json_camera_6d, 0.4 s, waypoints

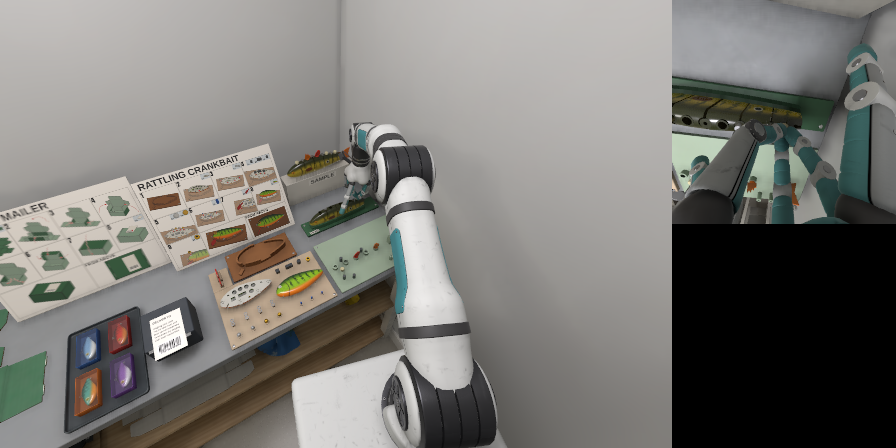R 82 -108 1074, 0 65 76, 96 20 -18, 0, tips 0 -7 145, 101 -33 139, 6 4 148, -6 3 149, -106 -34 136. Base. Camera 814, 0 -66 -76
{"arm": {"position": [0.082, -0.108, 1.074], "rotation": [0.271, -0.730, 0.628, 0.962, 0.204, -0.179], "gripper": 0.000, "thumb": [0.000, -0.007, 0.145], "index": [0.101, -0.033, 0.139], "middle": [0.006, 0.004, 0.148], "ring": [-0.006, 0.003, 0.149], "little": [-0.106, -0.034, 0.136]}, "base": [0.000, 0.000, 0.000]}

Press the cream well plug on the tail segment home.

{"arm": {"position": [0.085, -0.110, 1.065], "rotation": [0.229, -0.742, 0.630, 0.973, 0.162, -0.164], "gripper": 0.000, "thumb": [0.000, -0.005, 0.144], "index": [0.102, -0.033, 0.138], "middle": [0.003, 0.004, 0.147], "ring": [-0.002, 0.004, 0.148], "little": [-0.106, -0.034, 0.135]}, "base": [0.000, 0.000, 0.000]}
